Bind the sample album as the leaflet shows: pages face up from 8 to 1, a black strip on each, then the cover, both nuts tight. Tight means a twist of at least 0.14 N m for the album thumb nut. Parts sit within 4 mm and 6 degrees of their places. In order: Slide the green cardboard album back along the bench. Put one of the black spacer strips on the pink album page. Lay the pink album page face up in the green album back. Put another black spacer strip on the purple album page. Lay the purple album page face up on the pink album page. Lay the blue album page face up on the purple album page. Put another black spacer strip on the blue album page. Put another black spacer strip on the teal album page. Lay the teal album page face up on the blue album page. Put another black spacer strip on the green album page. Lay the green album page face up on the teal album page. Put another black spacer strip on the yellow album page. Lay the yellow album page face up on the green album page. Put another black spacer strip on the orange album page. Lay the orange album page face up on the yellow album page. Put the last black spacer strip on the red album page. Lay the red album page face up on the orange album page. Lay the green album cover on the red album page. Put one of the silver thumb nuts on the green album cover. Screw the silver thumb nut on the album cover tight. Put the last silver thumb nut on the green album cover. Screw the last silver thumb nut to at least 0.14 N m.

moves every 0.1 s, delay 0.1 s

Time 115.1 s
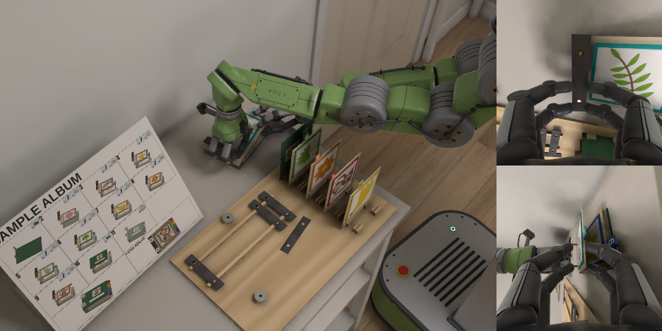C553 R503797503405526480520594527017t519484646i518517646m482517646r482483646e635755511 L483801480499600497553503585016t518516630i518484630m482484630r482516630e558735461

R502500501503502489500 L502503500
R504502502503503487500 L502504500
R508502503504504487500 L502505500
R516500505503503491500 L502505500
R522495505 L501505500
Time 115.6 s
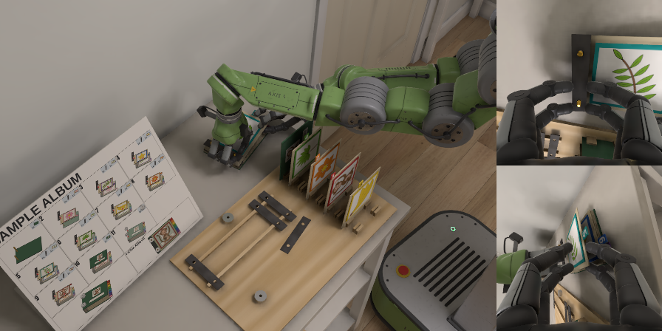C553 R505799504412545486540587531017t519484646i518517647m482517647r482483646e636755510 L483803480500600497553503585016t518516630i518484630m482484630r482516630e558736461

R524485504502499499500 L501505500
R524478500504495501500t500503501i500495500m500495500r500503501 L502505500t500497499i500505497m500506497r500495498
R524479495508490502500t500504501r500504501 L502504499t500499500i500501500m500501500r500499500
R525485491511486503500t500504500r500505500 Lt500501500i500499500m500499500r500501500
R526486490512484504500t500505498i500492497m500492497r500508497 L501500500t500502500i500498500m500498500r500502500
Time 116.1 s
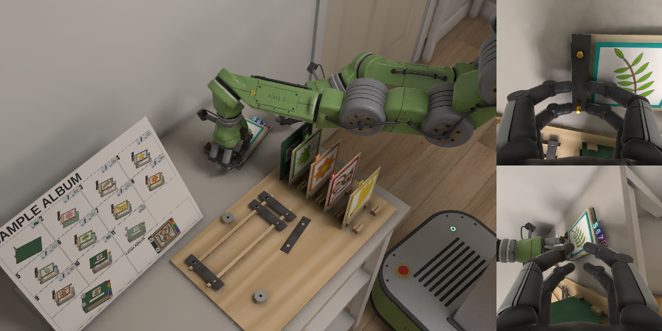C553 R517791504413547483537583541010t519487647i518513647m482513647r482486647e647764510 L483806480500600497553503585016t518516631i518484630m482484631r482516631e558737461

R526486489512484504500t500501500i500499500m500499500r500502500 L501497500t500503500i500497500m500497500r500503500
R526486489513484504500i500501500 L502490500i500497500m500497500
R526487489513483504500m500503501r500498501 L502481499
R525487489513483503500 L504474496500501500500e502495498
R524486489512483503500 L507475489500502500500e504500494
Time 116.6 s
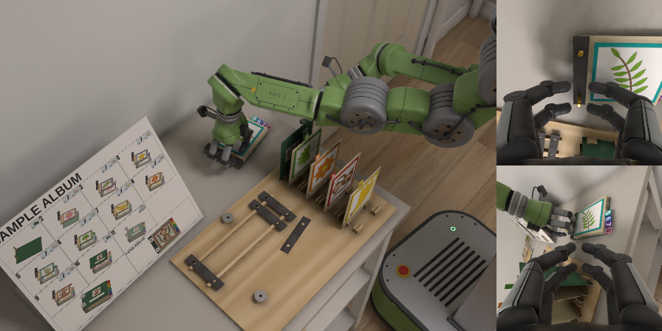C553 R531785498418548469515571569007t519488647i518512646m482512647r482488647e658770511 L483800479499600497553503585022t518519631i518481630m482481631r482519631e559736461

R522487490512483504500e503500501 L515483473500503500500e514506486
R520489492512483504500 L522493458501505500500
R517490493513483504500 L527498449501506499500
R514491493513484503500 L528500448500507499500
R510493495512484503500 L528501449500507499500
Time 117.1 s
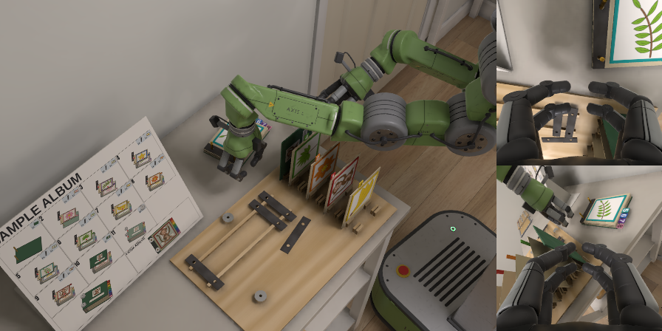C553 R540780494425551459492555583008t519488647i518512646m482512647r482488647e661771511 L492796462499600499560502580023t518519631i518481631m482481631r482519631e568740453

R507494497512484503500 L527501452500507499500
R505496499513484503500 L524501457500507499500
R504496499513484503500 L521501464500506499500
R503496498512484503500 L516501473500504499500e510506491
R503496496512484503500 L511500482500503499500e506505494
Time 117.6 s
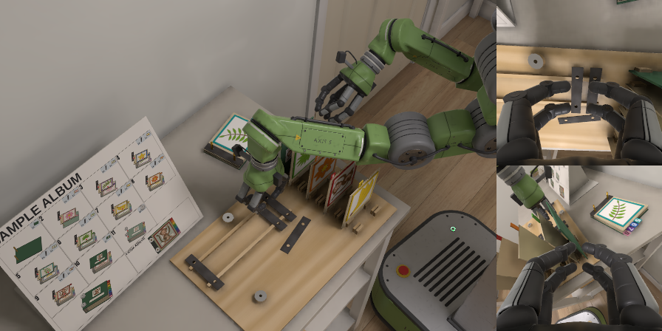C553 R543778493434558451466534587008t519488647i518512646m482512647r482488647e656769513 L504797440499600500569501573023t518519631i518481631m482481631r482519631e580745444

R504494494513484503500 L507499490e502502497
R505492492513484503500 L504499495e500500498
R506491490512484503500 Le498501499
R507492489511485503500
R506491490510487503500
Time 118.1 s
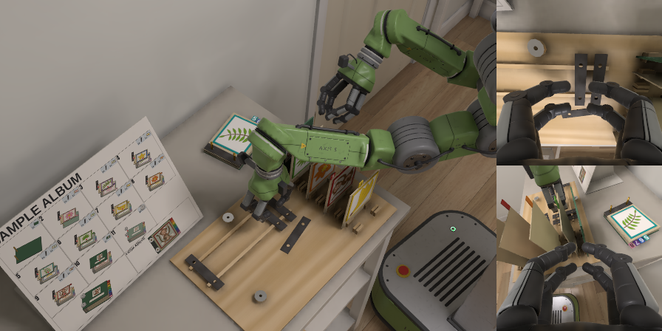C553 R546775488446566448438511578008t519488647i518512646m482512647r482488647e649766513 L506797436500600500570501572023t518519631i518481631m482481631r482519631e582747442

R505492491509490502500
R505494493507492501500
R504496495505494501500
hold
hold
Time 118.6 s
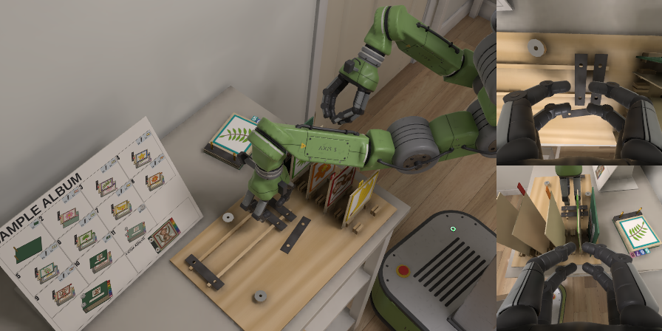C553 R547773485451571449429501570008t519488647i518512646m482512647r482488647e646764511 L506797436500600500570501572023t518519631i518481631m482481631r482519631e582747442

R502499500
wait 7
R501500500
hold
hold
hold
hold
Re498499500 Le499491500
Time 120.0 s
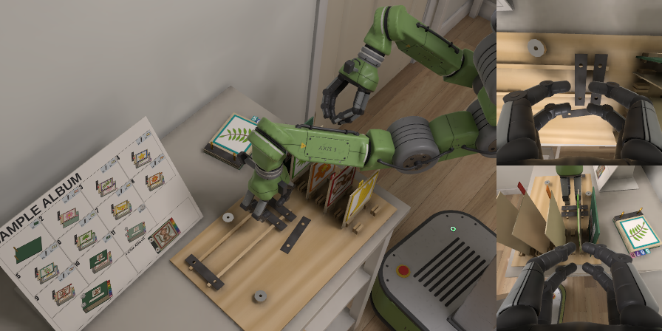C553 R547773485451571449429502570008t519488647i518512646m482512647r482488647e646764511 L506797436500600500570501572023t518519631i518481631m482481631r482519631e582747442

Re498499500 Le500483500
Le500480499
Re500500500 Le500481500
Re500500500 Le500477500
Le499476499
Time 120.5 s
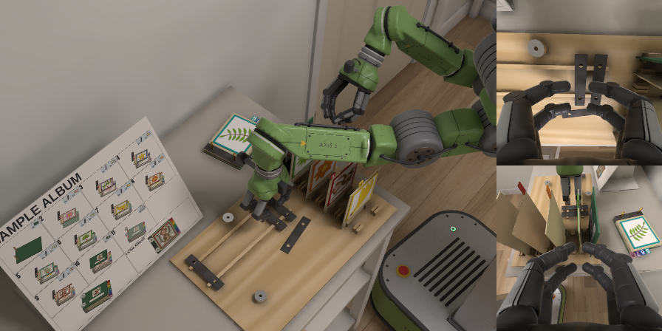C553 R547773485451571449429501570008t519488647i518512646m482512647r482488647e646764511 L506797436500600500570500572023t518519631i518481631m482481631r482519631e583737442

Le498479499
Re499499501 Le499482500
hold
hold
hold
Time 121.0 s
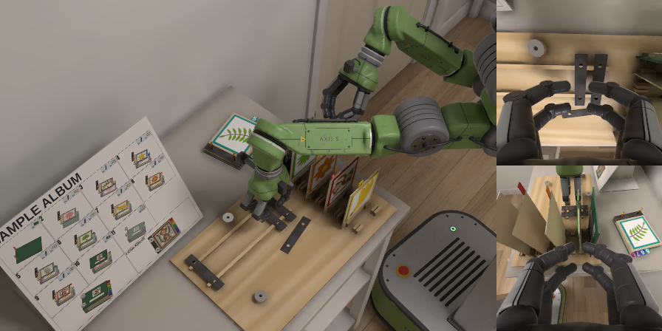C553 R547773485451571449429502570008t519488647i518512646m482512647r482488647e646764511 L506797436500600500570501572023t518519631i518481631m482481631r482519631e583731442

R499498498
R496498495
R492497490501499500500 L501502500
R489496486e494495497 L501506500e498507500
R487496484e493495496 L501512499e498513500
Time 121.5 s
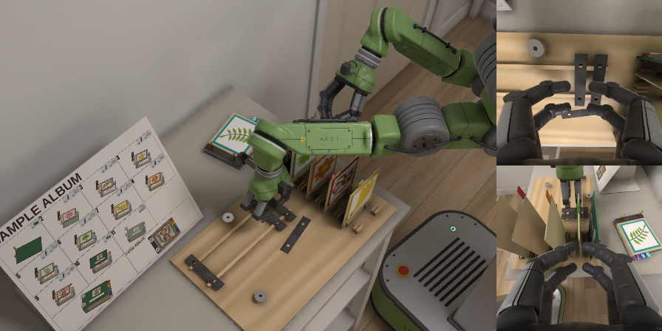C553 R544772482452571449428501569008t519488647i518512646m482512647r482488647e643762510 L506798436500600500570501572023t518519631i518481631m482481631r482519631e583733442

R487498485500500501500e489492494 L501517499e497518499
R489501488e494494496 L501518500e497518499
R493504492 L501516501501500500500e498512500
R496506494e498499498 L502512500e498508500
R498504495t500504500i500498500m500497500r500503500 L502508500500500500500t500496500i500503500m500503500r500497500
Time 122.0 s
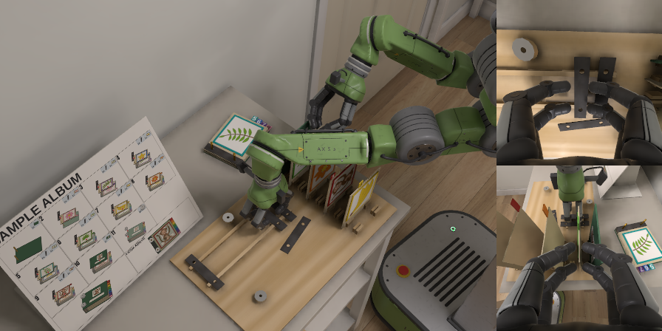C553 R538774476452571449428501569008t519488647i518512646m482512647r482488647e640760508 L505807436500600500570499572023t518519631i518481631m482481631r482519631e583740442

R499501497t500506500i500495500m500495500r500505500 L501504500t500494500i500505500m500505500r500495500
Rt500506500m500495500r500505500 Li500505500m500505500r500495500
R501500500t500504500i500495500m500497500r500505500 Lt500501500i500501499m500501499r500499499
Rt500502499i500498499m500497499r500502499 Lt500500499i500503498m500504498r500496498
Rt500515492i500481490m500479489r500519490 Lt500498498i500506496m500507496r500493496
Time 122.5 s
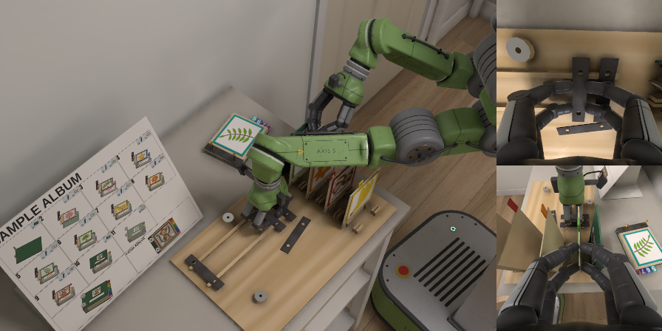C553 R537774476451571449428501569000t519493648i518508647m482509647r482493647e640759507 L505808436500600500570500572014t518514629i518484630m482484630r482516631e582740442

Rt500526483i500465476m500464475r500534476 Lt500497499i500507496m500508496r500491496
Rt500533475i500457464m500455463r500542464
Rt499532476i500458465m500456464r500541466 Lr500491496
Rt499531477i500458466r500540467
R502496500t500531478 L502498500
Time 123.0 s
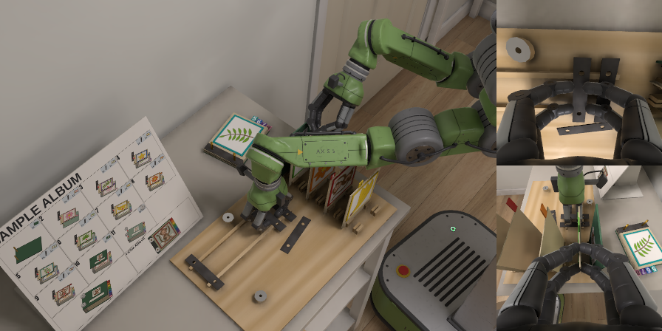C553 R537774476451571449428500569000t519496646i518507645m482507646r482496645e640759507 L505808436500600500570500572010t518512628i518485629m482485630r482517631e582740442

R502495500 L502497500i500506497
hold
L502498500r500490495
hold
hold
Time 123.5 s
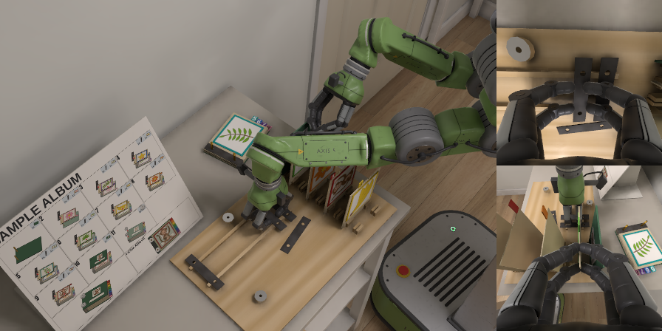C553 R537773476451571449428500569000t519496646i518507645m482507646r482496645e639759507 L506807436500600500570500572009t518512628i518487629m482486629r482518632e583740442

L501499500
Lt500501500i500504498m500505497r500491495
Lt500504501i500499500m500501499r500495497
Lt500507503i500495502m500496501r500500499
L502499500500501500500t500507502i500494502m500495501r500502499
Lt500504501m500495501
L502499499
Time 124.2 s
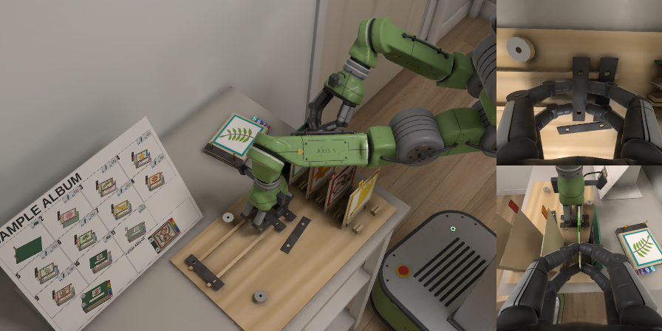C553 R537773476451571449428500569000t519496646i518507645m482507646r482496645e639759507 L505807436500600500570500571019t518518630i518483630m482483630r482518631e583740442

L501500499m500499500
L501502499
L500502499
L500501497
L499501497
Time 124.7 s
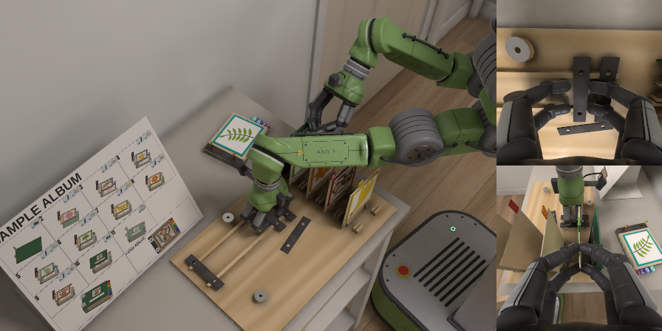C553 R537773476451571449428500569000t519496646i518507645m482507646r482496645e639759507 L505808436500600500570500571022t518519630i518481631m482480630r482520630e582740442

L499500497t500500501
L499500498
hold
Rr500539469
Lt500497500i500503500m500502500r500497500
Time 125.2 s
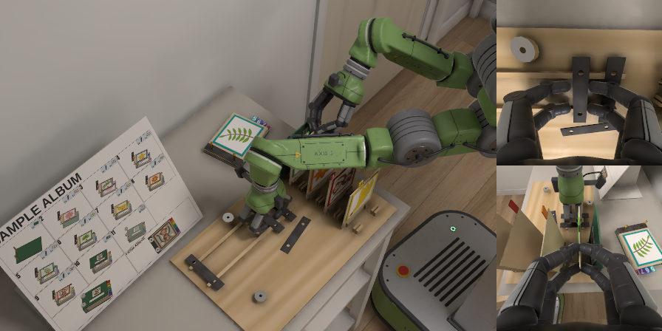C553 R537773476451571449428500569000t519496646i518507645m482507646r482496645e639759507 L504808435500600500570500571022t518519631i518481631m482480630r482520630e581740442

Lt500495500i500505500m500505500r500495500
Li500505500
Lt500501500i500500499m500505500r500496500
Lt500500499i500503498m500502499r500498499
Lt500498498i500506497m500504497r500495497
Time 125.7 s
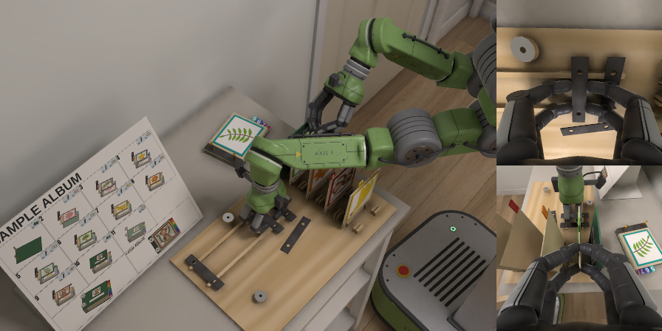C553 R537773476451571449428500569000t519496646i518507645m482507646r482496645e639759507 L504808435500600500570500571018t518517631i518483630m482483631r482517631e581740442

hold
Lm500504498
L502500500
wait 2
R502497500 L502498500
R502493500 L502494500
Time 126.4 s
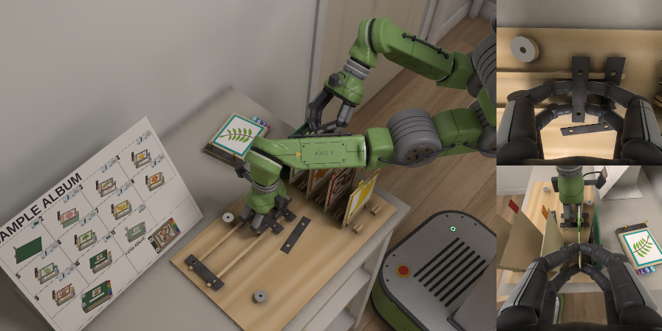C553 R537773476451571449428500569000t519496646i518507645m482507646r482496645e639759507 L504808435500600500570500571016t518516630i518485630m482484630r482516630e581740442

R503487501 L501487501
R505482504 L499479502
R514484512 L494474510500499501500
R522489522 L487471519500497500500
R529495529 L481471528500495500500e478488508
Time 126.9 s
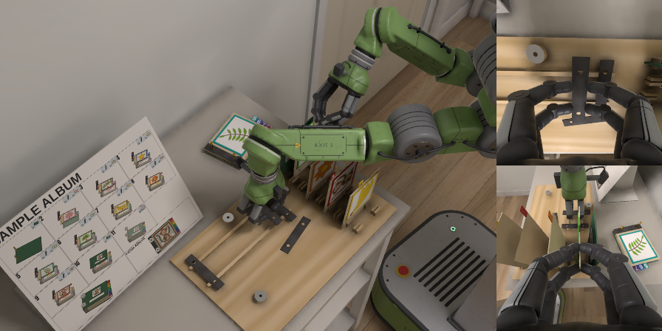C553 R542767480451571449428500570000t519496646i518507645m482507646r482496645e641760510 L502798439500600500569500572016t518516630i518485630m482484630r482516630e579735443

R531498533 L477471532500494500500e475490510
R532500534 L477472533500494500500e474490512
R531500535499500500500e511505508 L476470533500494500500e473485513
R525502539496503499500e517511516 L477471533500494501500e473485514
R518504542493506499500 L478472532501494501500e473484514
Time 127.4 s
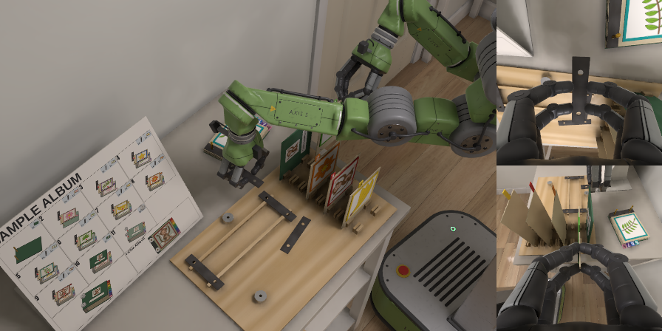C553 R556766496450570449429501570000t519496646i518507645m482507646r482496645e649765515 L490785454500600499562500579016t518516630i518485630m482484630r482516630e569730448

R508505541489509498500 L480474529501495501500e476484513
R499505536487511498500e504501510 L482477526500495500500e477487513
R490506524486512498500 L485482521500496500500
R484506512486512498500 L488485517500497501500
R481506504486512498500i500457465 L493489512
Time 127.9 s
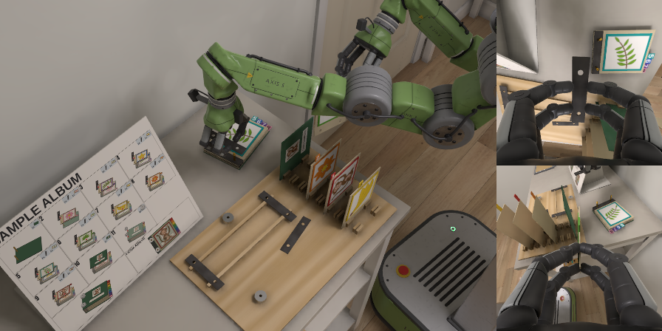C553 R555769513442559444444521580000t519496646i518507645m482507646r482496645e655768523 L480774469500600500554500584016t518516630i518485630m482484630r482516630e555721456

R480504501487513499500e499499499 L496491508500499501500e493497505
R479504500486513499500e502500499 Le494502502
R479505499486513499500 L500497502501499501500
R478506499486513498500
R478505498486513498500 L501499500500500500500
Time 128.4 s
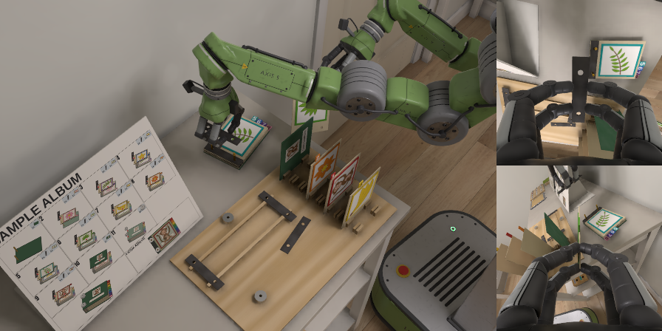C553 R544771514433548444461541583000t519496646i518507645m482507646r482496645e654767523 L478772471499600500553500585016t518516630i518485630m482484630r482516630e554721457

R478505498486513499500
R479505497486514499500
R479506497486514499500
R479506497486513499500 Li500505497m500503499r500497499
R480506496486513499500
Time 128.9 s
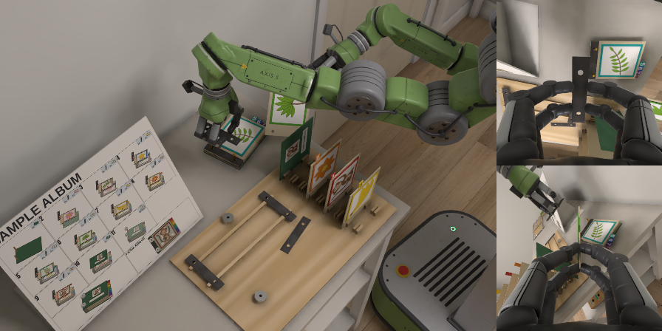C553 R532774513422537450481563576000t519496646i518507645m482507646r482496645e653767521 L478772471500600500553500585016t518517630i518485630m482484630r482516630e554720457

R480506496486513498500
R481507495486513498500
R481507494486513499500
R482508494486513499500
R482508493486513499500
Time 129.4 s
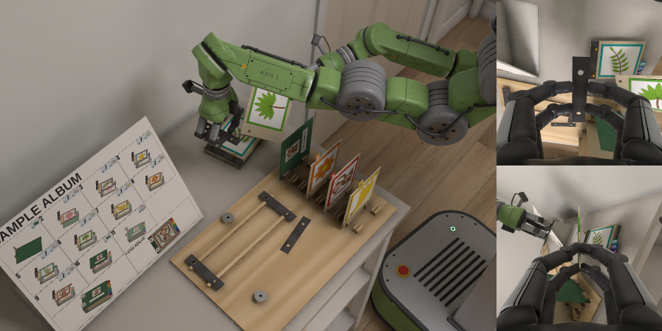C553 R520778512413528460499580560000t519496646i518507645m482507646r482496645e650766519 L478772471500600500553500585016t518517630i518485630m482484630r482516630e554720457

R482508493487513498500
R483508493487513498500
R485507493488512499500
R487507494489510499500
R489505494491508499500
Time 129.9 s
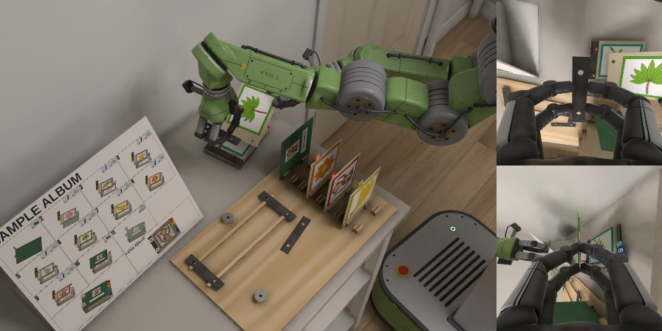C553 R511782510406523473512592538000t519496646i518507645m482507646r482496645e647764515 L478772471500600500553500585016t518517630i518485630m482484630r482516630e554720457

R491503495492507499500
R494502496495505499500
R497501498497504500500
R499500499498502500500
R501500499499501500500
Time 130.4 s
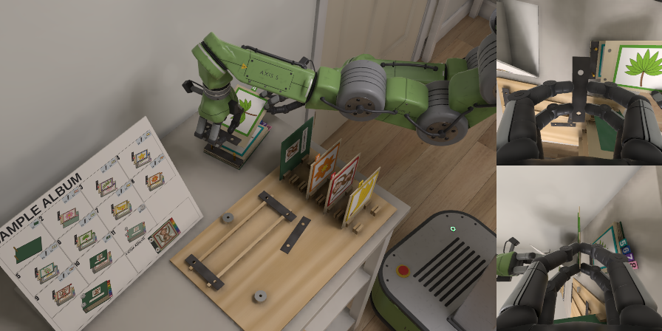C553 R506784508405522480516595527000t519496646i518507645m482507646r482496645e643761513 L478772471500600500553500585016t518517630i518485630m482484630r482516630e554720457

hold
hold
hold
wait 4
R500501497500499501500 L502500500
R498503494500499502500 L502503501
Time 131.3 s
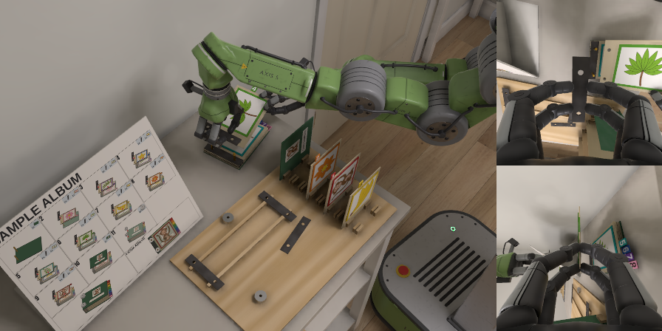C553 R506785508404522480516595526000t519496646i518507645m482507646r482496645e643761513 L478772471500600500553500585016t518517630i518485630m482484630r482516630e554720457

R496504492500499502500 L502509502
R494504490500500502500 L501516504
R495505490i500457464m500456463r500539470 L501523505501499500500
R497504492500500501500 L501528506t500497498m500502500r500496499
R500504496 L501531507500499500500
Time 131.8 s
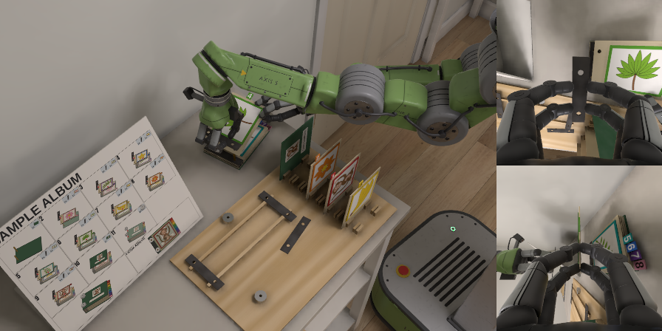C553 R503787504404519479514596526000t519496646i518507645m482507646r482496645e639759511 L478780473500600501553499585016t518517630i518485630m482484630r482516630e554724457

R502505499 L501530508500499500500
R502506500 L501525507
R502507500 L501520504
R502507499 L501513502
R502507499 L501506501
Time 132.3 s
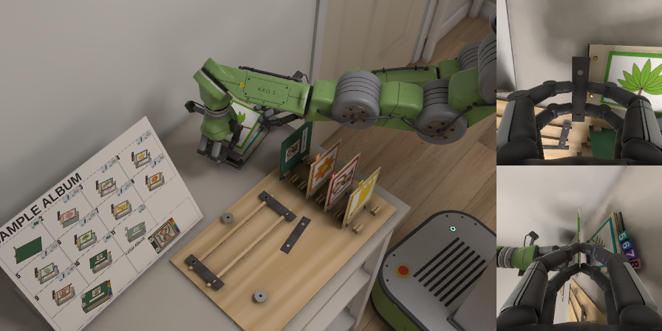C553 R503791503404519479513596526000t519496646i518507645m482506646r482496645e637757511 L477794476501600500552499585016t518516630i518485630m482484630r482516630e553729459

R502505499 L501501500501499500500
R502502500 L502499500
L502498500500500500500
hold
hold
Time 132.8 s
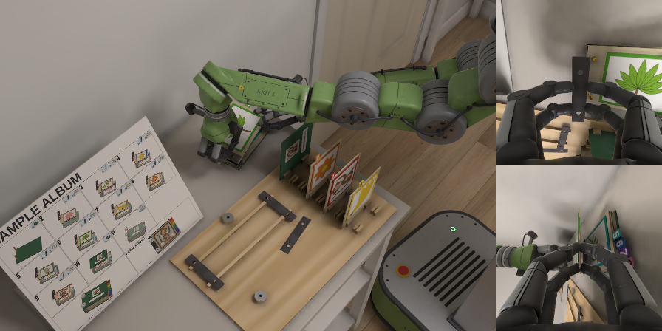C553 R503794503404519479513596526000t519496646i518507645m482506646r482495645e636756511 L477795476501600501552499586016t518516630i518485630m482484630r482516630e553730459

hold
hold
R502497500
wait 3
R503499500t500517491i500475485m500475485r500522488 L502500502
R502501500501500500500t500501500i500499500m500499500r500501500 L502502504
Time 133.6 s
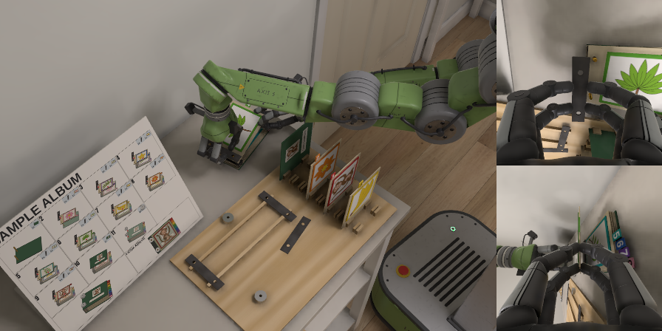C553 R503793503404519479513596526000t519496646i518507645m482506646r482495645e636756511 L477795476501600501552499586016t518516630i518485630m482484630r482516630e553730459

R502503500t500499500i500501500m500501500r500499500 L502504509
R502502500t500499500i500501500m500501500 L502505512499500500500
R502501500t500499499i500501499m500501499r500499499 L502506514
Rt500498499i500501499m500501499r500498499 L503506512499500500500
R502499499500500498500t500490500i500508500m500508500r500491500 L502506507
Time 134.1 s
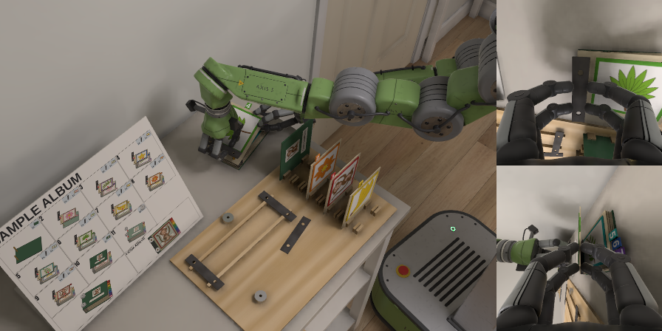C553 R502795503404519479513595527001t519493646i518510646m482510646r482492646e635755511 L478798482502600500551500586016t518516630i518485630m482484630r482516630e552730462

R503499499501500496500i500509501r500490501 L502506502
R503499499502501493500i500506501r500493501 L502505500
R502500500503502491500 L502503500
R502500500503503490500i500501500e499499497 L502503500
R503501500503503490500 L501502499
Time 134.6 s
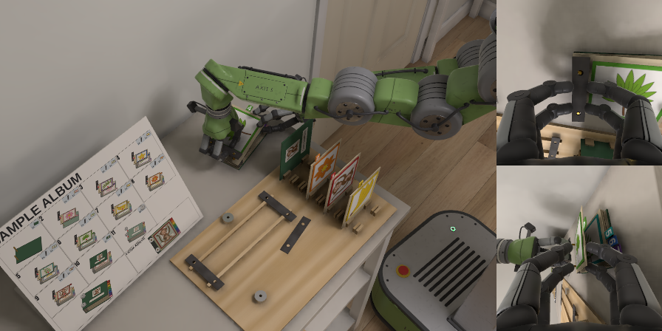C553 R503796503407532482526592530019t519483646i518518647m482517646r482483646e636756510 L478801483502600500552500586016t518516630i518485630m482484630r482516630e552731463

R505502501503503487500 L502504499
R507501503504504487500 L502504500
R515500506503503491500 L502505500
R522495505502501496500i500499500 L501504500
R524486504502499499500i500498500 L502504500
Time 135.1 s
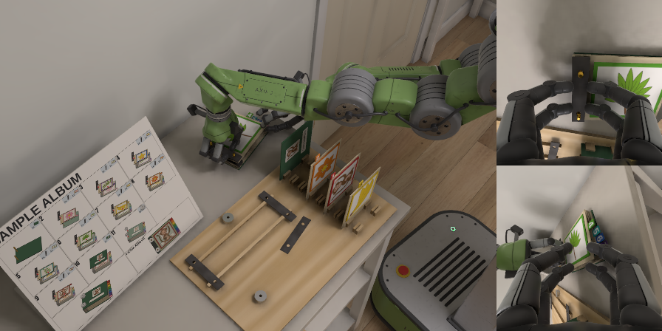C553 R507798505413547488541585533019t519483646i518519647m482517646r482483646e638757509 L478804483502600499552500586016t518516630i518485630m482484630r482516630e551732463

R524479500504496501500t500503500i500496500m500497500r500503500 L503504500t500498499i500503498r500498499
R525482496507490502500t500504500i500495500m500495500r500504500 L502503500t500499500i500501500m500501500r500499500
R526488492510486503500t500504500i500495500r500504500 L501501499t500501500i500499500m500499500r500501500
R526491490512484503500t500505498i500492497m500492497r500508497 Lt500502500i500498500m500498500r500502500
R526491490513483503500t499500500i500499500m500499500r500500501 L502496499t500503500i500497500m500497500r500503500
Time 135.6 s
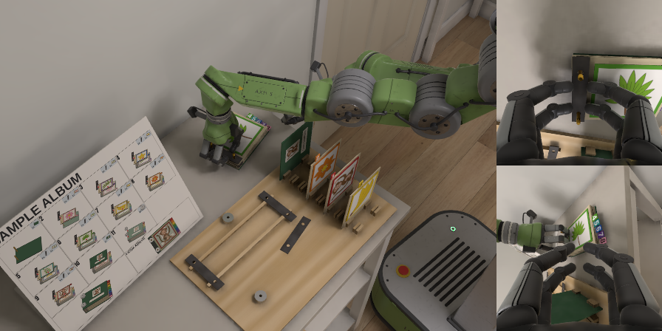C553 R520790503414547482534581548009t519487646i518513646m482513646r482487646e650766510 L478806483502600500552500586017t518517630i518484630m482484630r482516631e551732463

R526490490513483503500t500504499i500494498m500494498r500506498 L502487500r500503500
R526491490512483504500t500511495i500484493m500485493r500515493 L502478497
R527491489512483504500t500499501i500502501m500502501r500498501 L501474489500501500500i500499500m500499500e502495495
R527491487512483504500 L500475477e499498489
R527491485512484503500e506503500 L499481461500502500500i500499501e500499482
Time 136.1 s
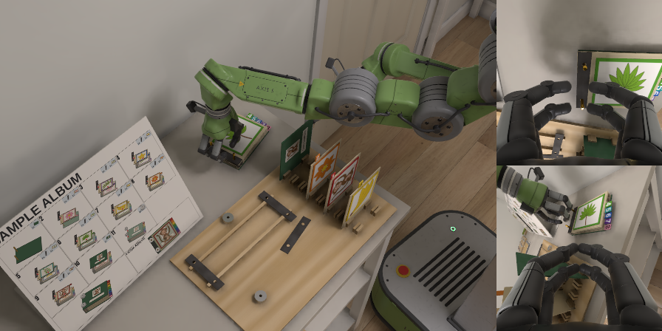C553 R534786497419549467510567574003t519490646i518509645m482509645r482490646e661772510 L477796478501600500552500585022t518520630i518481630m482481630r482519631e552731460

R528491482513484503500 L497486449500503500500
R530491478513483503500 L498491443500504500500
R532491474512483504500 L498493443500504500500
R533491471512483504500 L499497443500505500500
R533492469512483503500 L499499442500506500500
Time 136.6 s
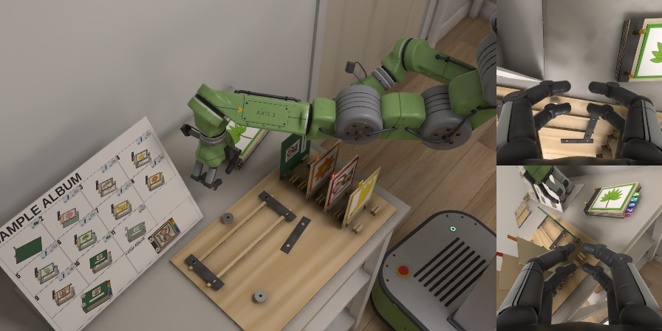C553 R550782486427553458485548586007t518488647i518512646m482512646r482488647e668775508 L475792450501600500558499581023t518520630i518481631m482481630r482519631e552731447

R532491468512483503500 L500502442499506501500
R530492468512483503500 L499504442499505501500
R529492468512483503500 L500506442500505501500
R526491469512482503500 L499504442500504501500
R524490471513482503500 L500504443499504501500
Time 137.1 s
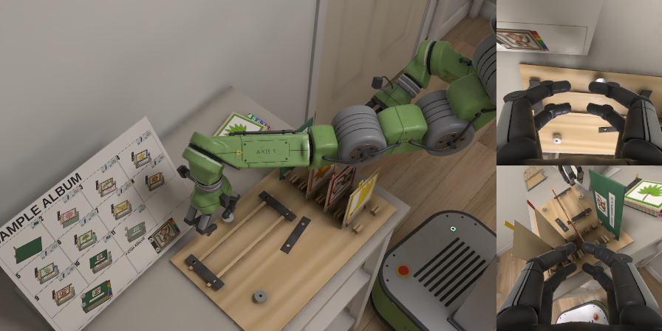C553 R564778470437560451458527587007t518488647i518512646m482512646r482488647e673776506 L474795420500600501565499576023t518520630i518481631m482481630r482519631e550731433

R522490472513483503500 L500503446499504501500e491495473
R520491474512484503500e492496493 L500502452500504500500e491494475
R518491476511484503500e492493493 L500501460e492491479
R515491478510486502500e491492493 L500500471499502501500e494490484
R513494482508488502500e490497492 L502501481
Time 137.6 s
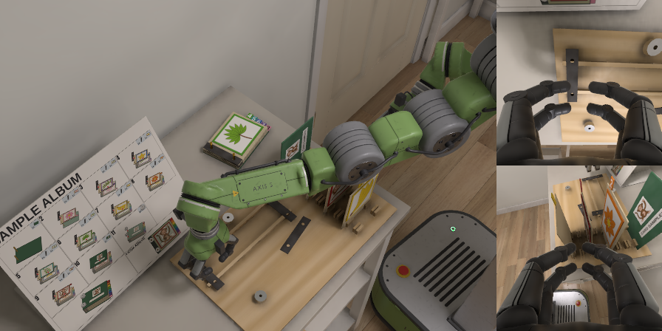C553 R573774459446567449437508577007t518488647i518512646m482512646r482488647e671775503 L473796398501600501569499572023t518520630i518481631m482481630r482519631e547728423

R510495487506491501500e491499494 L501499490
R507496492504494501500e493499495 L501498496
R504497495502497500500e495498497 L501499499
R503499497501498500500e497498498
Re498499499
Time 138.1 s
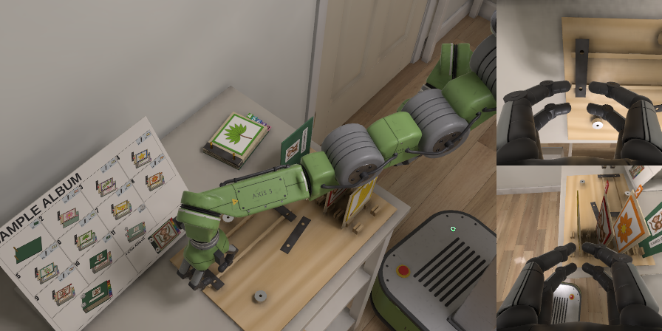C553 R577773453451571449429501570007t518488647i518512646m482512646r482488647e668774501 L473797394500600500570500571023t518520630i518481631m482481630r482519631e546726420

hold
hold
hold
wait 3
R501500500 L503498501
hold
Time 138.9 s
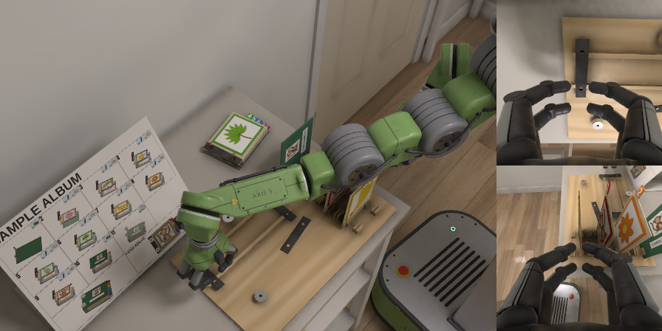C553 R577773453451571449428500570007t518488647i518512646m482512646r482488647e668774500 L473797394500600500570500571023t518520630i518481631m482481630r482519631e546726420

R501500500
hold
hold
R498498497 L502501500
R494497493 L502505500
R488496487499501500500 L503512501
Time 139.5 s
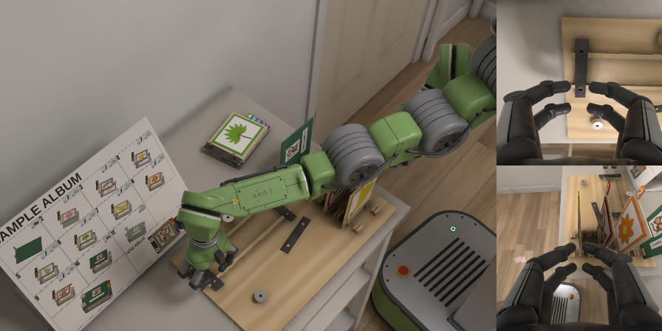C553 R576773452451571449428500570007t518488647i518512646m482512646r482488647e667774500 L473797395500600500570500571023t518520630i518481631m482481630r482519631e546726420

R484496484499501499500 L503517501
R485499485 L503518501
R489502488 L502516500
R494505492 L503512500
R497505494t500503500i500498500m500498500r500503500 L503506500t500497501i500503500m500503500r500497500
